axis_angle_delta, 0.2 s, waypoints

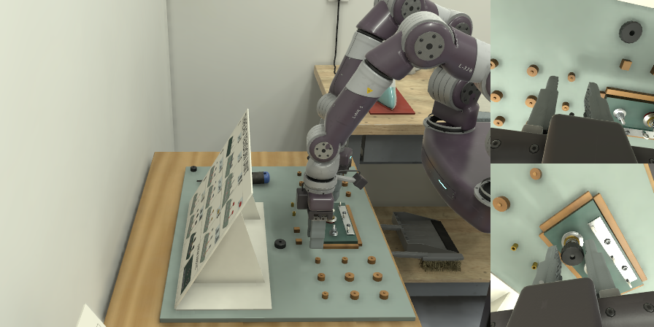R 388 -52 72, 0 0 -100, -92 40 0, 31. L 443 158 79, 1 0 -100, 0 -100 0, 34. Base. Camera 604 1219 781, -1 -90 -44, -100 1 0

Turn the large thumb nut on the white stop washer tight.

right position: 0.1 0.0 0.0; rotation: 0.00 0.00 1.00 28.0
left position: 0.0 0.0 0.0
base: 0.0 0.0 0.0
